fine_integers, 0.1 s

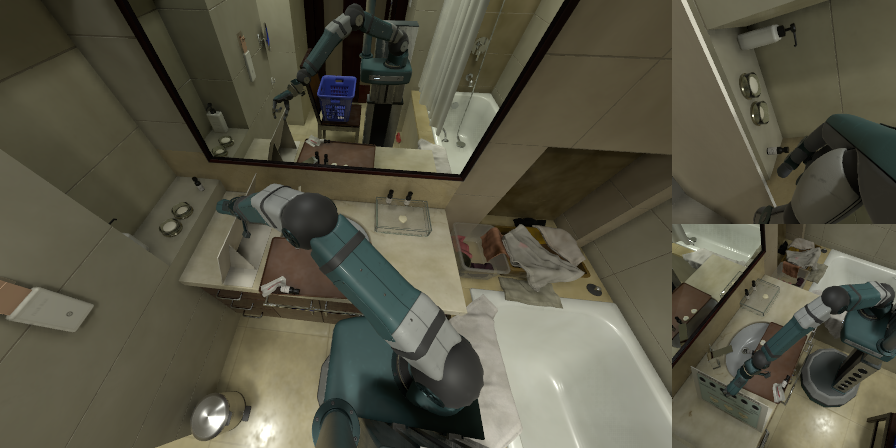R 496 641 1074, 57 12 -82, 0 99 14, 22, tips 15 21 125, 15 73 125, 6 43 74. Base. Head 8 55. Camera 12 184 1754, 57 8 -82, 14 -99 0
49563,64092,107421,574,25348,1788,2165,1529,2120,12476,1515,7257,12549,649,4313,7430,0,0,0,1403,9587

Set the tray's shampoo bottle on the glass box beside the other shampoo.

49585,62076,109829,1765,26005,1887,2175,1522,2096,12470,1512,7243,12546,647,4323,7451,-5,0,5,1400,9570
